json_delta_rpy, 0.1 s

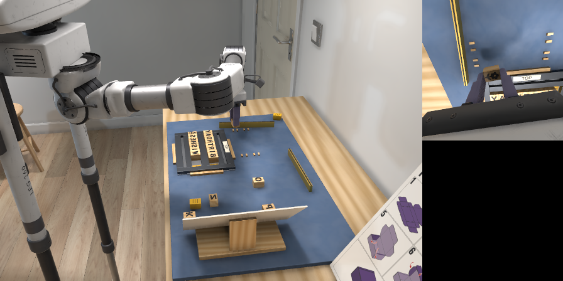R 603 320 80, 1 0 -100, 40 -92 0, 29. Base. Camera 744 -839 677, -16 85 -50, 98 18 -3

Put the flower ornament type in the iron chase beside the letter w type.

{"arm": {"position": {"x": -10.5, "y": -22.7, "z": 0.1}, "rotation": {"roll": -0.1, "pitch": -0.4, "yaw": 9.7}, "grip": 0.21}}
